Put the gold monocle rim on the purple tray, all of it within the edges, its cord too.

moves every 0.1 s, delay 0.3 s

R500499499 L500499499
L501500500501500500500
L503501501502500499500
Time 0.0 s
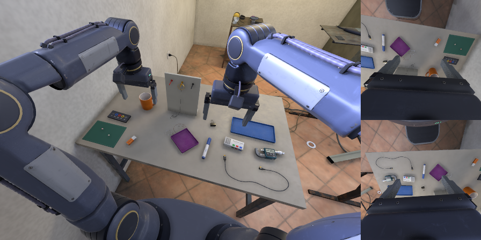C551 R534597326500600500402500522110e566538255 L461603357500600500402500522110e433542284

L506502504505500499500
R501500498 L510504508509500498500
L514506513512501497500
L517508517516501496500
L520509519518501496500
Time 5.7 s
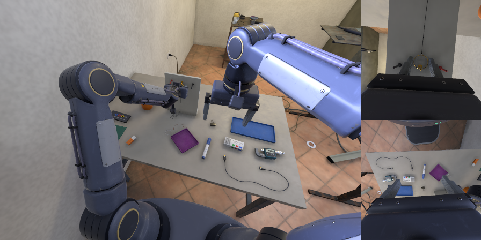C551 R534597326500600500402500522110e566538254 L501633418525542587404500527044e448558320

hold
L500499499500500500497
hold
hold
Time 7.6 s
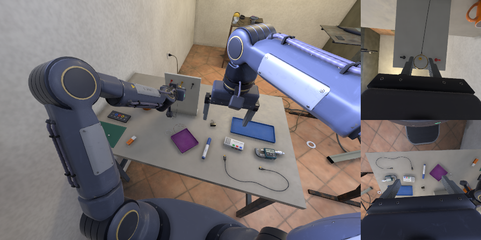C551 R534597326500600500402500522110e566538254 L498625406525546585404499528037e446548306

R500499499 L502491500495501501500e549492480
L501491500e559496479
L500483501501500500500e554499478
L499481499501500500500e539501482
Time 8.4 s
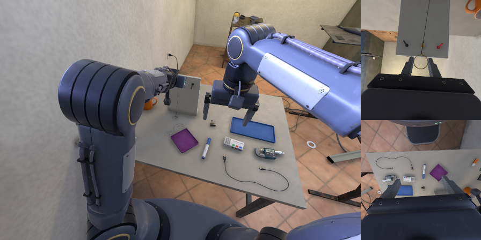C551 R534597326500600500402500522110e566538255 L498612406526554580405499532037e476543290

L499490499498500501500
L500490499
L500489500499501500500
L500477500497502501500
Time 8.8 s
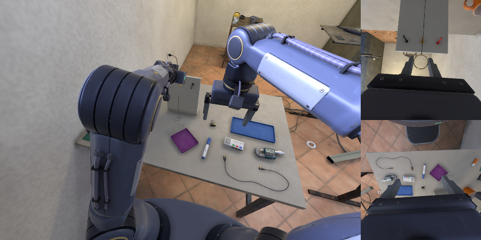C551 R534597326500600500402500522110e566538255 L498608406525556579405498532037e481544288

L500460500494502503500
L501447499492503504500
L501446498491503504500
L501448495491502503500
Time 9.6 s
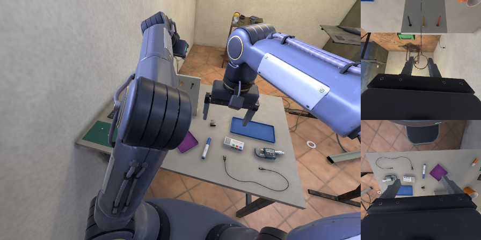C551 R534597326500600500402500522110e566538254 L499579405525570567407498537037e490547288

L508484469491504503500
L508493468492504503500
L508498467492503503500
L508501467491503504500e510502491
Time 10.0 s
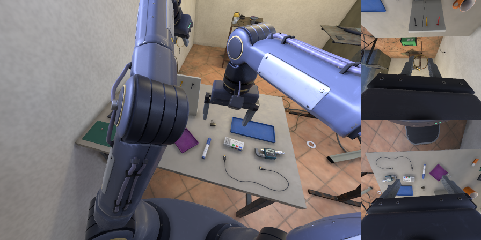C551 R534597326500600500402500522110e566538255 L501566396524578557409497541037e489547288

L508501467491503504500e513504493
L508501470491503504500e510503494
L507501472491503503500
L505501477492503503500
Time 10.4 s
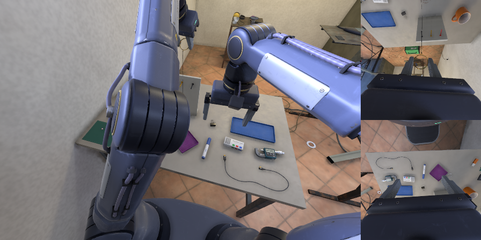C551 R534597326500600500402500522110e566538255 L505565381522586545411498546037e492547283

L504501482494503503500
L502500489496502502500
L501500494
L499500497499500500500
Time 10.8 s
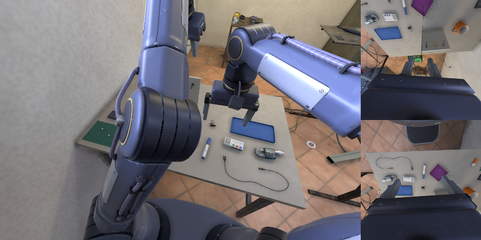C551 R534597326500600500402500522110e566538255 L507565373520591536413499549037e493547282

hold
hold
hold
hold
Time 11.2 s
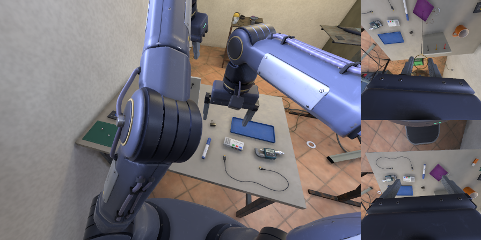C551 R534597326500600500402500522110e566538255 L508566371519593533414500550037e493547282

hold
Le495498501
Le490496501
Le488494500
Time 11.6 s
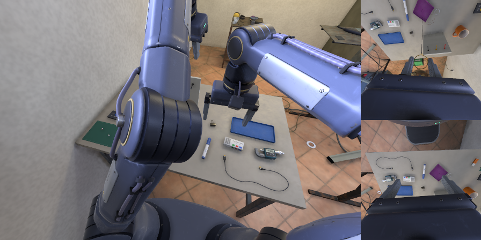C551 R534597326500600500402500522110e566538255 L508566371519593533414500550037e493547282

L500502499500500500500
L500505499499500501500
L500513499498500502500
L500520500496500502500
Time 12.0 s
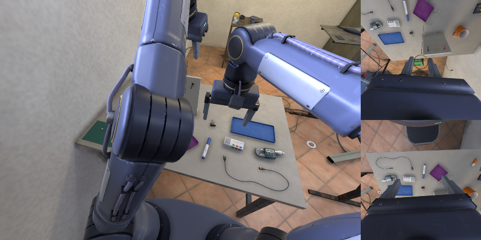C551 R534597326500600500402500522110e566538255 L508566371519593533414500550037e489545281

L500526499495500502500
L499529500495500503500
L499528499496500503500e505503502
L500526499496500503500
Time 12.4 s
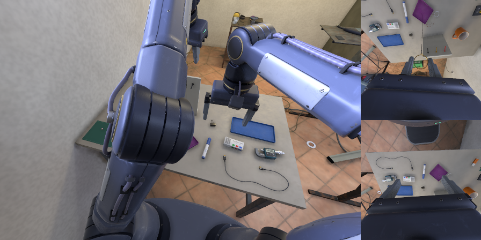C551 R534597326500600500402500522110e566538255 L508572371517594529413500550037e492546282

L500523499496500502500
L500522499497500502500
L499522499497500502500
L499521499497500502500
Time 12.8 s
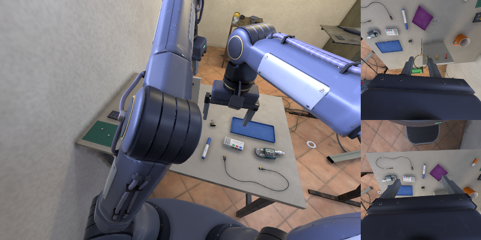C551 R534597326500600500402500522110e566538255 L508583371513597523414499550037e494548283

L499522499496500502500
L500522499496500502500
L500523499497500501500
L500523499497500501500
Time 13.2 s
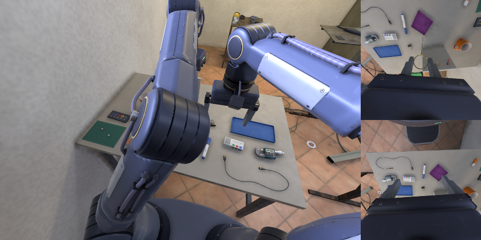C551 R534597326500600500402500522110e566538255 L508593372510598518414499550037e497550284

L499524499497500502500
L499524499497500502500
L499525499497500502500
L500526499497500502500
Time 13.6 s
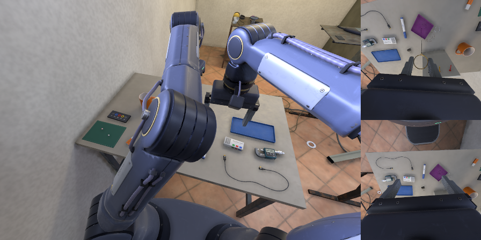C551 R534597326500600500402500522110e566538255 L508603371508599513414500550037e500552286

L500527499496500502500
L500527499496500502500
L499529499497500502500
L499531499497500502500e506508509
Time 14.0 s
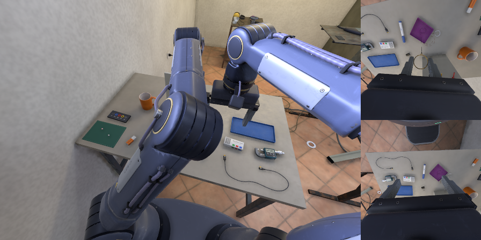C551 R534597326500600500402500522110e566538255 L508615372505600508414500550037e503555288

L499531499497500502500
L499534499496500502500e504509512
L500536499496500502500e499506514
L499538499496500502500e494503517
